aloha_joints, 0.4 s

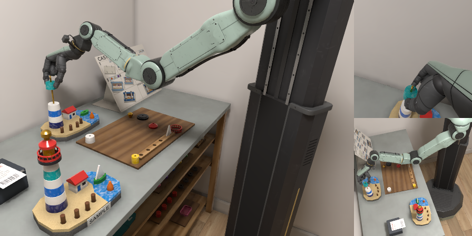R joints 67 45 66 22 -74 7, 487 -660 228, 37 17 -91, 43 -90 1, 21, tips 20 28 149, 20 82 150, 8 54 76, -14 52 68. Torso joints 702. Base. Camera 692 549 634, -51 -74 -43, -84 54 6
[1.170, 0.791, 1.158, 0.375, -1.283, 0.122, 0.19, 0.020, 0.028, 0.149, 0.020, 0.082, 0.150, 0.008, 0.054, 0.076, -0.014, 0.052, 0.068, 0.702, 0.000, 0.000, 0.000]

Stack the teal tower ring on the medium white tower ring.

[1.170, 0.755, 1.068, 0.392, -1.162, 0.072, 0.05, 0.022, 0.048, 0.144, 0.023, 0.062, 0.145, 0.008, 0.054, 0.076, -0.014, 0.051, 0.068, 0.702, 0.000, 0.000, 0.000]
